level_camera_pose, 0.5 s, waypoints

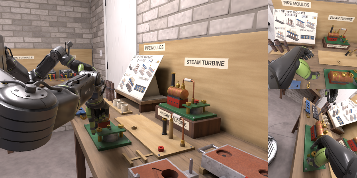R -151 279 702, 0 100 1, -1 -1 100, 23, tips 15 20 124, 15 73 125, 7 43 74, -10 40 66, -22 39 60. L -222 138 1004, 45 77 -46, -71 0 -71, 62, tips 15 -8 124, 21 -85 125, 4 -86 126, -13 -86 122, -28 -88 109. Camera 1196, 0 18 98, 100 1 0
R462570425500600501499499600023t500500500i500500500m500500500r500500500l500500500 L445534501545577454429500429062t500500500i500500500m500500500r500500500l500500500

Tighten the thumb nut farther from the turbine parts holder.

R465570426501600500517499599008t501511499i501488498m500500497r500500497l501500498 L445534501545577454429500429063m500499500r500499500l500501500
